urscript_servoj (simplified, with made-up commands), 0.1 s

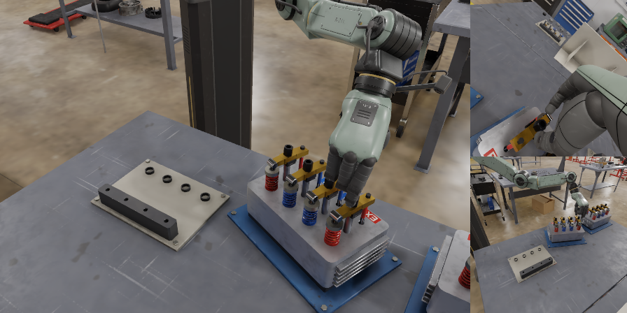R joints 11 53 49 -28 -76 49, 835 -237 212, 0 -2 -100, 50 -86 1, 20, tips 19 29 148, 20 83 150, 8 52 89, -13 49 79. Torso joints 758. Base. Camera 1205 -687 703, -69 39 -61, 50 87 -1
servoj([0.1995, 0.9253, 0.8480, -0.4946, -1.3325, 0.8500])
rq_move(211)
set_thumb([0.019, 0.029, 0.148])
set_index([0.020, 0.083, 0.150])
set_middle([0.008, 0.052, 0.089])
set_ring([-0.013, 0.049, 0.079])
set_torso([0.758])
set_base([0.000, 0.000, 0.0000])

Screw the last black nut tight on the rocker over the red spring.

servoj([0.1995, 0.9480, 0.9131, -0.4860, -1.4114, 0.8061])
rq_move(196)
set_thumb([0.019, 0.025, 0.148])
set_index([0.020, 0.088, 0.150])
set_base([0.000, 0.000, 0.0004])
